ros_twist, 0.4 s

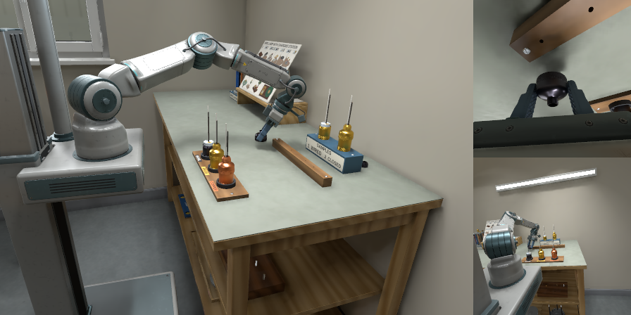R 608 140 48, -45 22 -86, -43 -90 0, 46. Base. Camera 215 -931 432, 25 89 -39, 97 -26 2

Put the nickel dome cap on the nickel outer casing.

twist: {linear: {x: -0.076, y: -0.014, z: 0.078}, angular: {x: 0.00, y: -0.01, z: 0.71}}
gripper: {position: 0.036}
cmd_vel: {linear: {x: 0.000, y: 0.000}, angular: {z: 0.000}}
